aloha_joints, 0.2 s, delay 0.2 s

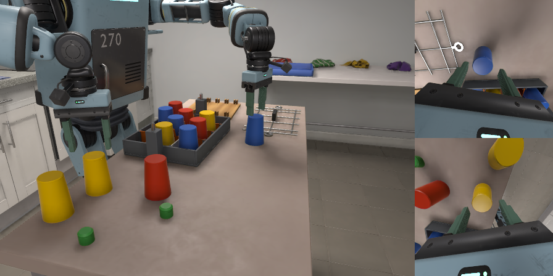R joints 111 83 -121 128 -100 75 -79, 299 -384 117, 0 1 -100, -82 -57 -1, 67. L joints 99 7 -109 60 -80 74 -139, 550 54 116, 1 0 -100, -17 -98 -1, 67. Torso joints 517. Base. Camera 816 -834 386, -41 83 -37, 90 44 -1
[1.721, 0.125, -1.910, 1.045, -1.390, 1.289, -2.424, 0.61, 1.941, 1.451, -2.113, 2.241, -1.737, 1.307, -1.378, 0.61, 0.517, 0.000, 0.000, 0.000]

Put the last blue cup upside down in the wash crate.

[1.709, 0.124, -1.914, 1.040, -1.396, 1.279, -2.427, 0.61, 1.941, 1.450, -2.113, 2.241, -1.737, 1.307, -1.377, 0.61, 0.517, 0.000, 0.000, 0.000]
